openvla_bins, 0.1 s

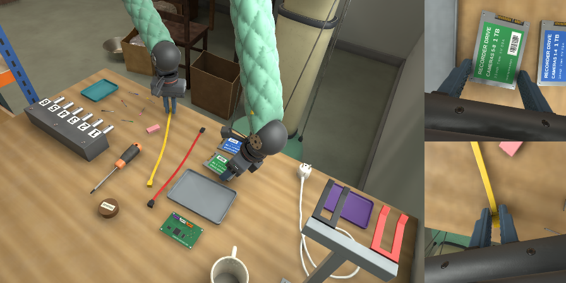R -150 -115 974, -4 69 72, -100 -9 2, 13. L 57 81 807, -36 44 82, 61 -55 57, 69. Camera 660, 4 -69 -72

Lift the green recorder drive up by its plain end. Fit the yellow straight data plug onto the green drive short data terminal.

131 121 115 127 135 135 0 129 124 122 128 128 128 127
